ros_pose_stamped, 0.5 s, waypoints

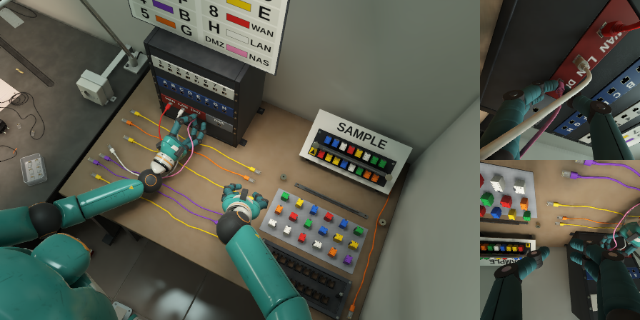R 509 -269 196, 62 15 -77, -23 97 0, 31, tips 0 -25 146, 12 24 147, -12 23 147. L 683 -3 110, 99 -8 12, -6 55 83, 12, tips 0 8 145, 12 -10 143, -12 -33 147. Base. Camera 158 -394 1171, 40 17 -90, 46 -89 3
right_pose: {position: {x: 0.5086, y: -0.2686, z: 0.1956}, orientation: {x: -0.109, y: 0.935, z: 0.041, w: 0.336}}
right_gripper: {position: 0.0313}
right_thumb: {thumb_x: 0.0000, thumb_y: -0.0249, thumb_z: 0.1458}
right_index: {index_x: 0.0115, index_y: 0.0236, index_z: 0.1470}
right_middle: {middle_x: -0.0115, middle_y: 0.0234, middle_z: 0.1471}
left_pose: {position: {x: 0.6829, y: -0.0025, z: 0.1100}, orientation: {x: 0.338, y: 0.571, z: 0.331, w: 0.671}}
left_gripper: {position: 0.0123}
left_thumb: {thumb_x: 0.0000, thumb_y: 0.0078, thumb_z: 0.1453}
left_index: {index_x: 0.0115, index_y: -0.0103, index_z: 0.1426}
left_middle: {middle_x: -0.0115, middle_y: -0.0329, middle_z: 0.1467}
base: {forward: 0.0000, left: 0.0000, turn_left: 0.000}

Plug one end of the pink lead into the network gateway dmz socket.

right_pose: {position: {x: 0.5076, y: -0.2683, z: 0.1962}, orientation: {x: -0.109, y: 0.935, z: 0.041, w: 0.336}}
right_gripper: {position: 0.0310}
right_thumb: {thumb_x: 0.0000, thumb_y: -0.0250, thumb_z: 0.1457}
right_index: {index_x: 0.0115, index_y: 0.0237, index_z: 0.1469}
right_middle: {middle_x: -0.0115, middle_y: 0.0235, middle_z: 0.1471}
left_pose: {position: {x: 0.6793, y: -0.0021, z: 0.1109}, orientation: {x: 0.337, y: 0.570, z: 0.332, w: 0.672}}
left_gripper: {position: 0.0418}
left_thumb: {thumb_x: 0.0000, thumb_y: 0.0311, thumb_z: 0.1446}
left_index: {index_x: 0.0115, index_y: -0.0297, index_z: 0.1479}
left_middle: {middle_x: -0.0115, middle_y: -0.0239, middle_z: 0.1467}
base: {forward: -0.0005, left: -0.0003, turn_left: 0.000}
